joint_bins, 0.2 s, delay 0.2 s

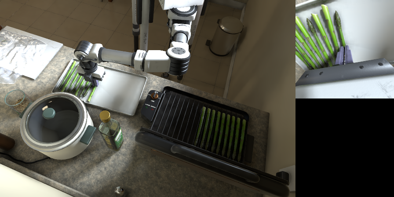R joints 17 108 90 100 73 86 -87, 426 -473 936, 1 -1 -100, 49 87 0, 4. Torso joints 577. Base. Camera 1008 -377 1756, -47 14 -87, 24 97 3

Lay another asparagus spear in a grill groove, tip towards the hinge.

128 127 129 128 129 127 128 32 128 128 128 128
